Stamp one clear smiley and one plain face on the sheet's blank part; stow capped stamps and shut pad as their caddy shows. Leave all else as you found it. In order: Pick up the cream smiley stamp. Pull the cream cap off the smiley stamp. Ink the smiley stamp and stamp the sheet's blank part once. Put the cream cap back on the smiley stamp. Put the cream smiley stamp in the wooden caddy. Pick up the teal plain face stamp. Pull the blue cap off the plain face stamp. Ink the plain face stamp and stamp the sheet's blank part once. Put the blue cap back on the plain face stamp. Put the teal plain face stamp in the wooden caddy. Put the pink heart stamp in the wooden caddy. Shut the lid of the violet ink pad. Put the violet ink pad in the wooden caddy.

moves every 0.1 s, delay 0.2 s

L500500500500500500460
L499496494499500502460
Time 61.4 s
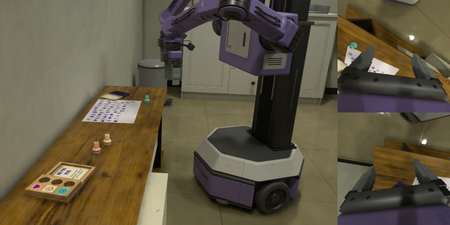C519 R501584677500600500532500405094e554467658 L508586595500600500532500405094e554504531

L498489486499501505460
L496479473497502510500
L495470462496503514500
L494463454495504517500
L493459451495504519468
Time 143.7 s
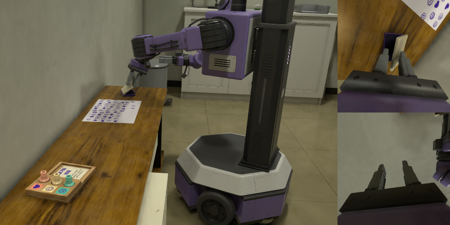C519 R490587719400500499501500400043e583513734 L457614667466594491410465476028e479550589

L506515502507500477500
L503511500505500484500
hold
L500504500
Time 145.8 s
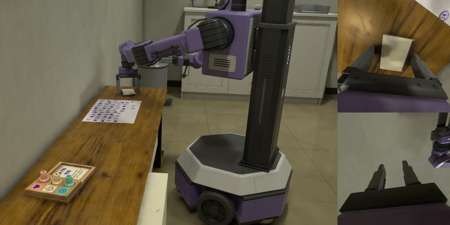C519 R490587719400500499501500400043e583513734 L454622666500600500403500474092e480556587

L500500500500500500470
hold
L500500500
hold
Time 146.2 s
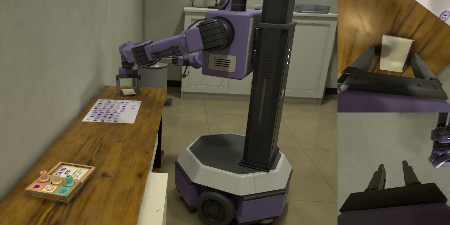C519 R490587719400500499501500400043e583513734 L454622666500600500403500474077e480556587

hold
L500500500500500500494
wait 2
L500491495500499500500
L499483488500498500500
L497481470500495500500e483497465
L496485452500492500500e479498448
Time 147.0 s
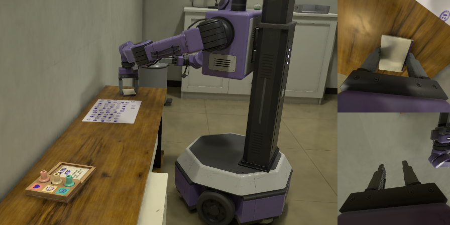C519 R490587719400500499501500400043e583513734 L454622666500600500403500474066e480556587

L495492437500490500500e480501434
L495495429499489499500e484499429
L495498425499489499500e490499427
L495499424499489499500e496497427
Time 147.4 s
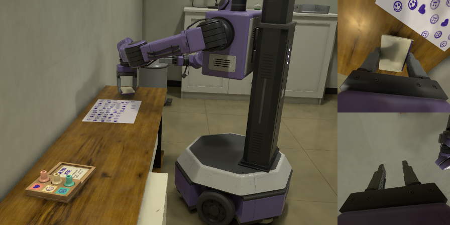C519 R490587719400500499501500400043e583513734 L453617654499600501405499467066e474555573

L494499424499489499500e502496428
L494499424499488499500e507492429
L494499424499488499500e512491431
L494499424500488499500e516488433
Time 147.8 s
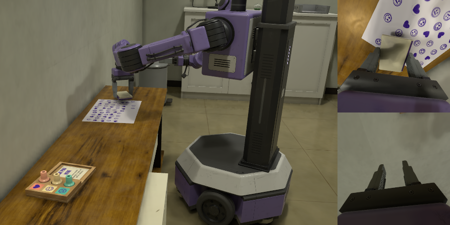C519 R490587719400500499501500400043e583513734 L451616631500600501410500456066e471554549

L494499424500488500500e521487435
L494499424500488500500e525485438
L495499424499489500500e528484443
L494498424499489499500e532482445
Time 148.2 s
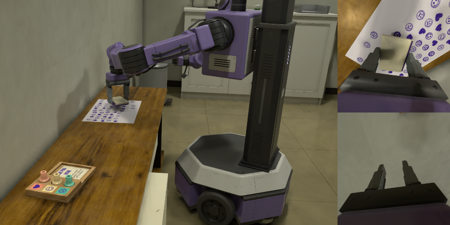C519 R490587719400500499501500400043e583513734 L449616607500600501416500445066e476551527

L494498424499489499500
L494498424500488499500
L495499425500488500500
L494499425500488500500
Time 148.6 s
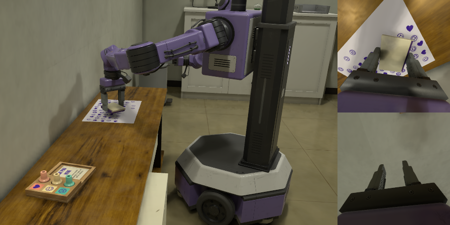C519 R490587719400500499501500400043e583513734 L447615583500600500424500435066e485546509

L494499425499489500500
L494498425499489500500
L494498425500489500500
L494498425500489500500
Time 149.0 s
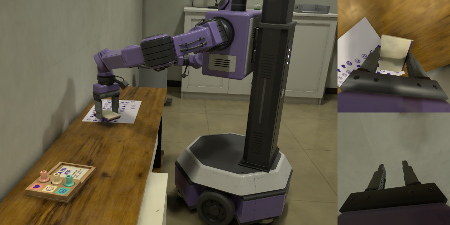C519 R490587719400500499501500400043e583513734 L445615559500600500433500426066e497538497

L494499425500489500500
L494499425499488500500
L494499425499488500500e523485491
L494498425499488500500e519486493
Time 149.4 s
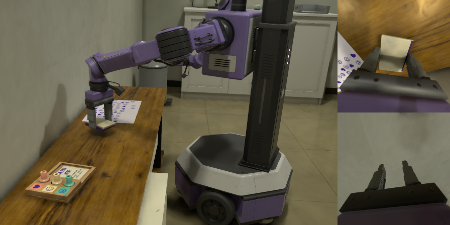C519 R490587719400500499501500400043e583513734 L443614535500600501443501418066e508532490

L494498424499489500500
L494498425500489500500
L494498425500489500500
L494498425500488500500
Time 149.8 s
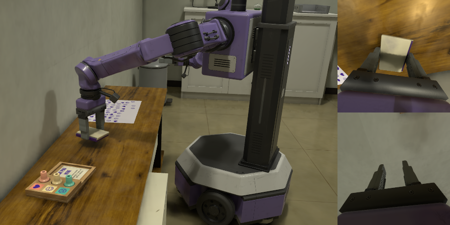C519 R490587719400500499501500400043e583513734 L441614511500600500454500411066e515527487

L494498425499489501500
L494499426499489501500
L495501428499489501500
L495504434499490500500
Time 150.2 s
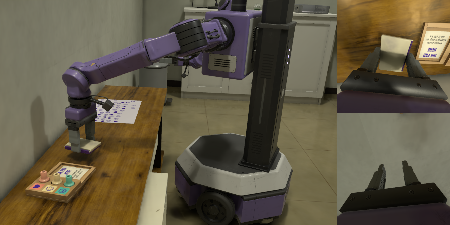C519 R490587719400500499501500400043e583513734 L439614487501600501465501406066e517527486

L497509451499492500500
L498514470499495500500
L499516487
L500515495
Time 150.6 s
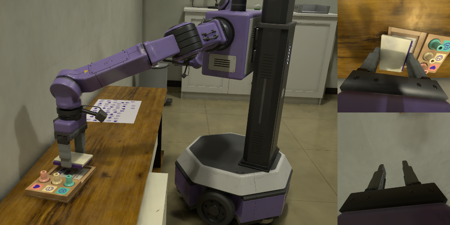C519 R490587719400500499501500400043e583513734 L438615465500600500476500403066e513530488

L499510499
hold
hold
hold
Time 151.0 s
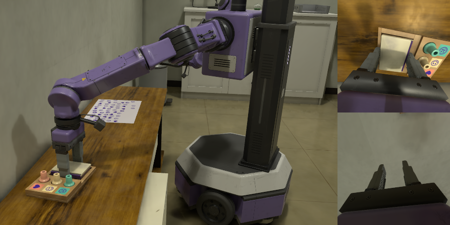C519 R490587719400500499501500400043e583513734 L438619462500600500478500402066e510532489

hold
hold
L500500501501500500510
hold
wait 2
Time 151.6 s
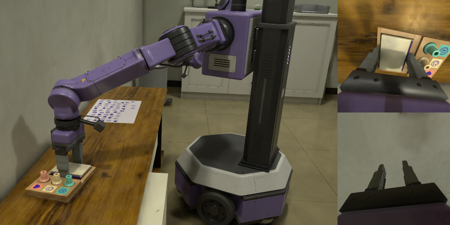C519 R490587719400500499501500400043e583513734 L437620462500600500478500402076e510532489

L500493500
L500480500
L502464501
L505451503
